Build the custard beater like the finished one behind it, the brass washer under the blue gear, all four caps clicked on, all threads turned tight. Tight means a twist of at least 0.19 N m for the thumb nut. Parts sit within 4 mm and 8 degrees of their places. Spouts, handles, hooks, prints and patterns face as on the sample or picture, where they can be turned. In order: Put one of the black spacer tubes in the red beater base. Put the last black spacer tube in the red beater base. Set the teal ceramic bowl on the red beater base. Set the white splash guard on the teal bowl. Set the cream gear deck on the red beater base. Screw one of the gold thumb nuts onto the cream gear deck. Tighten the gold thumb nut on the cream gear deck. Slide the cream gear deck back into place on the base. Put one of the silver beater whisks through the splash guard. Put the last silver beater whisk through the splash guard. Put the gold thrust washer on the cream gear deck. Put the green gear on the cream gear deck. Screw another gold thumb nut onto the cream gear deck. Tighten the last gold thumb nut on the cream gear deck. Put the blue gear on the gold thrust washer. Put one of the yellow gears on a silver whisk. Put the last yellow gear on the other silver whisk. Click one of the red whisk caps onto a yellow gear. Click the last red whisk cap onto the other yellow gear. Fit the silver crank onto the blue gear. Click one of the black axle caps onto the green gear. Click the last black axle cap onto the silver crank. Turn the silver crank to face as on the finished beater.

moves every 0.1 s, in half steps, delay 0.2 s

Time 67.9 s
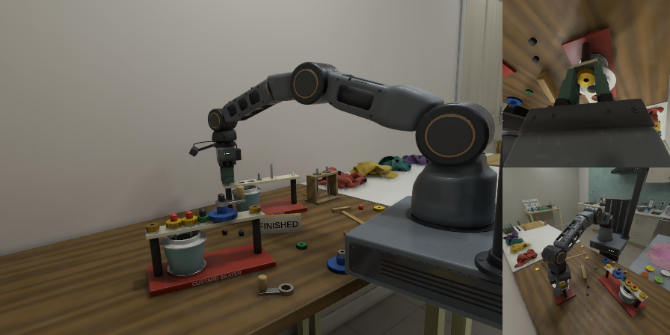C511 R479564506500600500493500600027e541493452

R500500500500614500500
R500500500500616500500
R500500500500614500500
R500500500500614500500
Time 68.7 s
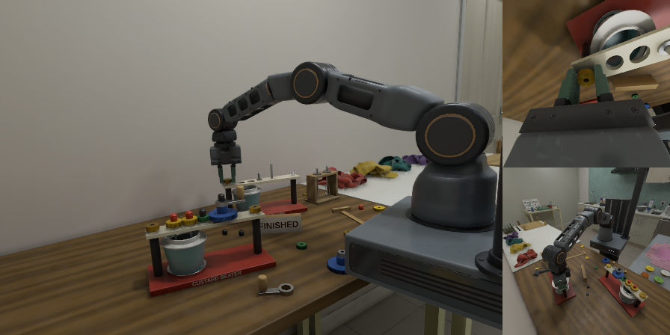C511 R479564506500600500600500498027e541493452

R500500500500614500500
R500500500500614500500
R500500500500614500500
R500500500500614500500
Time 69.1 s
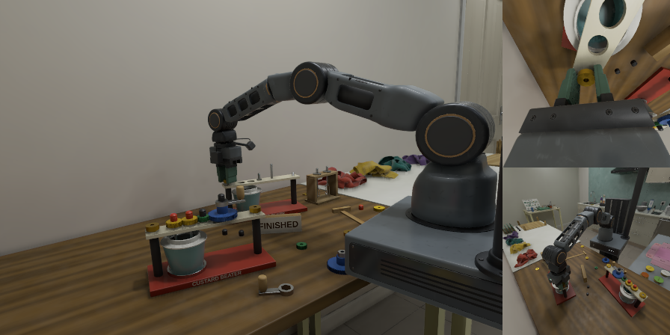C511 R479564506500600500566500425027e541493452

R501500501500614500500
R501500501500616500500
R501500501500608500500
R501500501500568500500
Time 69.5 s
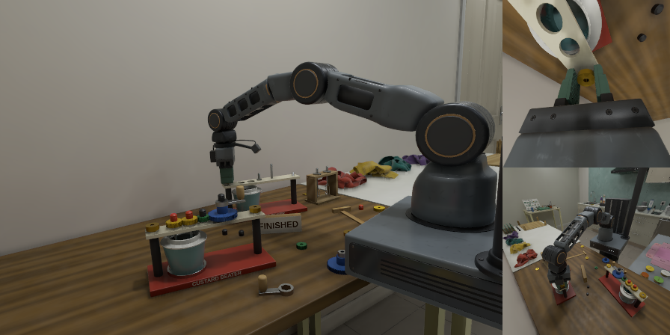C511 R479564506500600500490500401027e541493452

R500500500500526500500
hold
hold
hold
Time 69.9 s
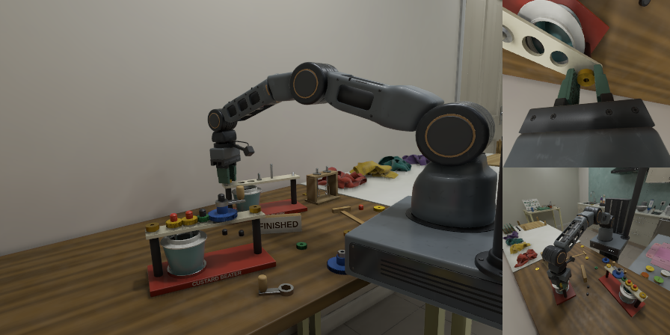C511 R479564506500600500451500413027e541493452

hold
hold
R501502501
hold
hold
R500502500500500500510
R500502500500500500508
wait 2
R500500500500476500500
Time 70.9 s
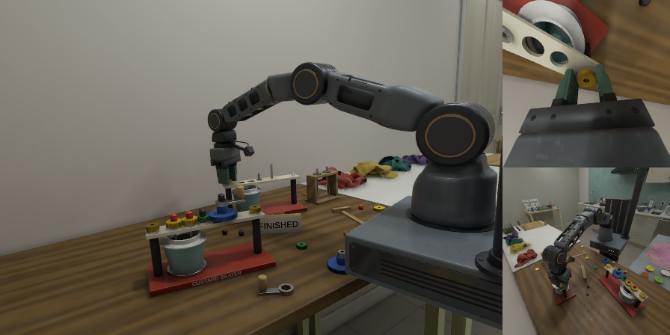C511 R479564506500600500451500413036e541493452

R500500500500436500500
R500500500500404500500
R500498500500392500500
R500498500500392500500
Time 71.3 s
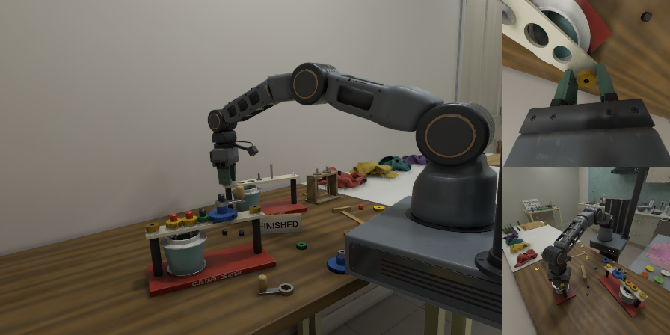C511 R479564506500600500479500402035e541493452

R500500500500394500500
R500500500500392500500
R500500500499390499500
R500500500499392499500
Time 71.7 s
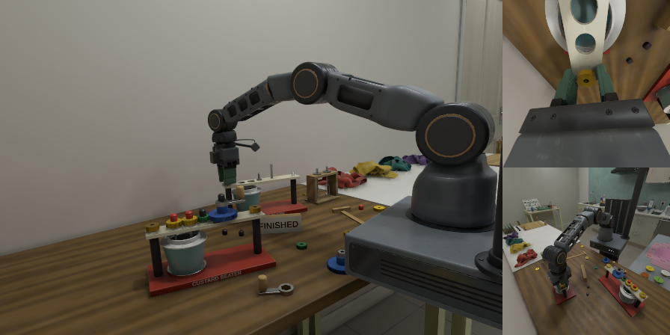C511 R479564506500600500554500416035e541493452

R500500500500394500500
R500500500500392500500
R501500501500390500500
R500500500500392500500
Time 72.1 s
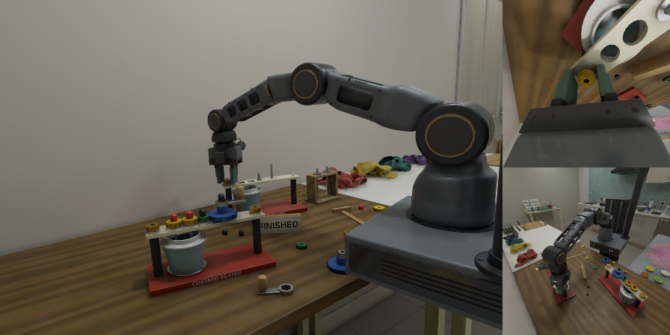C511 R478564506500600500598500479035e541493452

R500500500500392500500
R500498500500392500500
R500500500500392500500
R500500500500392500500
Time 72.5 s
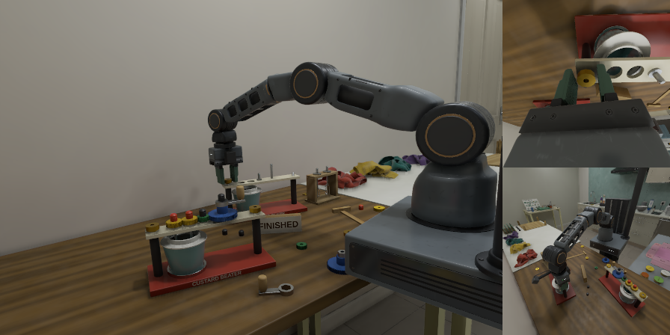C511 R479564506500600500584500554035e541493452

R500500500500392500500
R500500500500392500500
R500500500500392500500
R500500500501392499500
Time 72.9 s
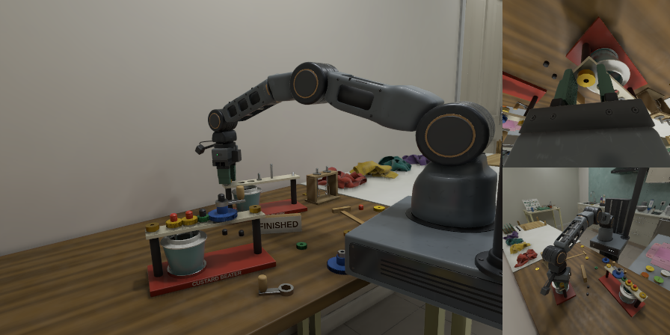C511 R478564506500600500521500598035e541493452

R500500500501392499500
R500500500500392500500
R501500501499392499500
R501500501500392500500
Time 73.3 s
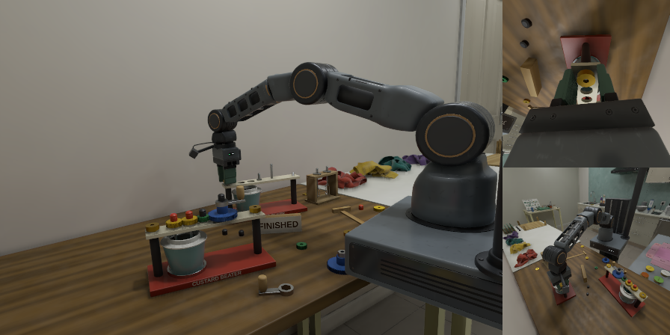C511 R478564506500600500446500584035e541493452

R500500500500392500500
R500498500500392500500
R500500500500392500500
R500500500500390500500
